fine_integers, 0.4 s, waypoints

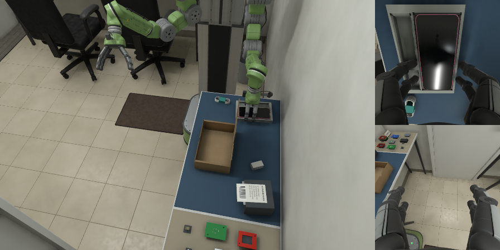R 515 -399 289, 72 13 -68, 18 -98 0, 126, tips 18 -74 147, 18 74 147, -18 74 147, -18 -74 147. L 431 243 36, 0 0 -100, 100 9 0, 82, tips 19 49 147, 18 -49 146, -18 -49 147, -18 48 147. Base. Camera 1382 196 1091, -59 -18 -79, -24 97 -5
51504,-39858,28920,-28083,-2475,-12167,12610,1844,-7389,14665,1842,7375,14669,-1842,7376,14669,-1842,-7375,14669,43090,24324,3577,-21158,-23191,-49,8176,1853,4902,14662,1842,-4875,14623,-1842,-4897,14667,-1842,4845,14682,0,0,0

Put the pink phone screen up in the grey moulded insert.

51534,-39864,28898,-28039,-2693,-12297,12610,1844,-7381,14669,1842,7362,14675,-1842,7362,14675,-1842,-7362,14675,43099,22876,3217,-21125,-23289,37,8211,1852,4879,14659,1842,-4890,14627,-1842,-4880,14669,-1842,4861,14675,-1,10,-4
